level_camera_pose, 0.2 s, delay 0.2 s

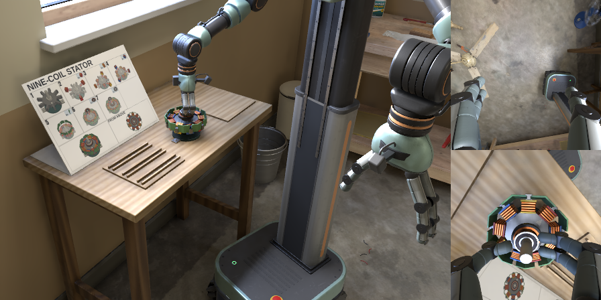R -109 741 1382, -3 100 2, 23 3 -97, 36, tips 0 -28 129, 12 25 130, -12 26 131. L 271 460 556, 0 100 0, -65 0 76, 126, tips 0 75 145, 12 -74 147, -12 -74 147. Base. Camera 835, 2 54 84, 100 -4 0
R473685595497600502523503403036t500500500i500500500m500500500 L568615389500600500435500576126t500500500i500500500m500500500 B500500500

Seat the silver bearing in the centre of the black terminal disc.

R473674595497600502523503403051t500492504i500513508m500512508
